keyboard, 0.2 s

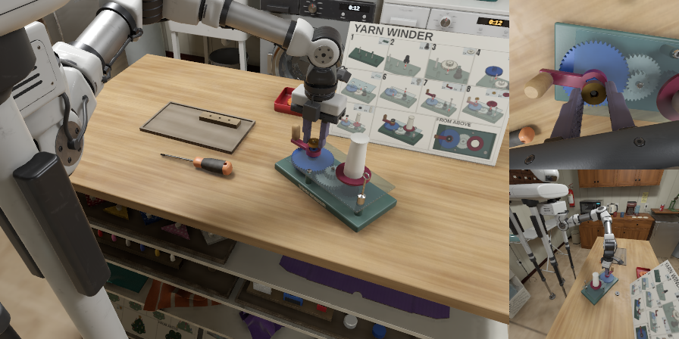R 132 550 759, 0 100 0, 85 1 -53, 28. Base. Camera 1470, -1 64 77, 100 1 0

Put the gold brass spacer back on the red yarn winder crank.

> f7 x10
